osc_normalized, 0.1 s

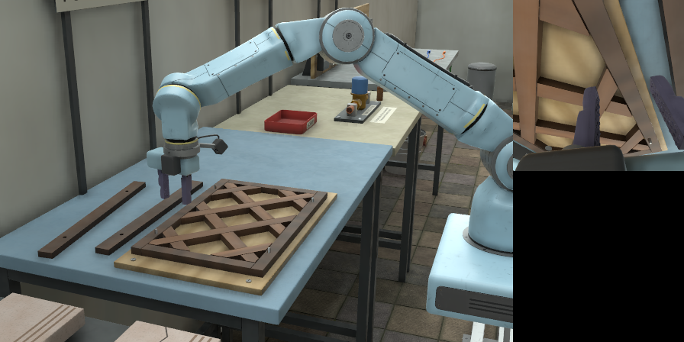R 652 247 73, -1 0 -100, 97 -24 -1, 46. Base. Camera 75 1297 530, 35 -88 -32, -93 -37 -1

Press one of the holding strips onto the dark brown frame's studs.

[0.062, -0.038, -0.012, 0.011, 0.000, 0.102, -0.28, 0.000, 0.000, 0.000]
